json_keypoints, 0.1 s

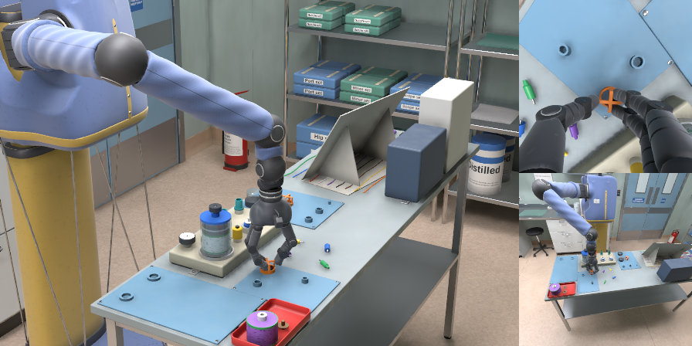R 811 -173 0, 0 0 -100, -74 -67 0, 18, tips 0 -21 176, 15 20 178, -15 20 178. Base. Camera 1766 -1875 1052, -46 80 -38, 87 50 0
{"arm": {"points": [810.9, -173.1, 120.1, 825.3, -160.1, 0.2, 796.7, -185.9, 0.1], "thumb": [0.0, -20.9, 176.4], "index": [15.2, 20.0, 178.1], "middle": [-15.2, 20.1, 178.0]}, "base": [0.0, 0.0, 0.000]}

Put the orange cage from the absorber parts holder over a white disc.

{"arm": {"points": [810.9, -172.7, 125.4, 820.0, -164.6, 5.4, 802.1, -180.6, 5.4], "thumb": [0.0, -13.6, 174.1], "index": [15.2, 14.3, 176.4], "middle": [-15.2, 14.6, 176.5]}, "base": [0.0, 0.1, 0.000]}
